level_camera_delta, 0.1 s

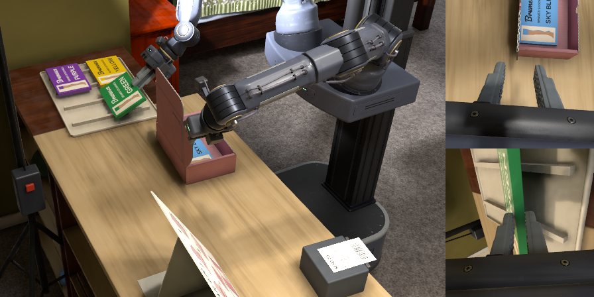R -226 1079 1734, -69 64 -34, 58 77 28, 13. L -16 931 1262, -24 80 55, 91 0 41, 34. Base. Camera 1870, 3 61 79, 100 -4 0

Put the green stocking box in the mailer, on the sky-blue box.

R492487496500500500497 L500500500 B500500500
